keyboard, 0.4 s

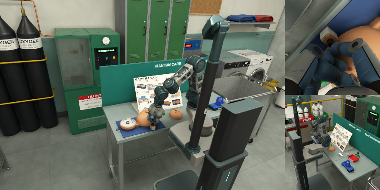R 112 761 1033, -9 97 22, -39 -24 89, 0, tips 0 20 129, 9 0 156, 0 -19 96, -8 0 156. Base. Camera 836, 2 47 88, 100 -5 0

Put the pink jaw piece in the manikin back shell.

> d1 r39 ring -1 0 1
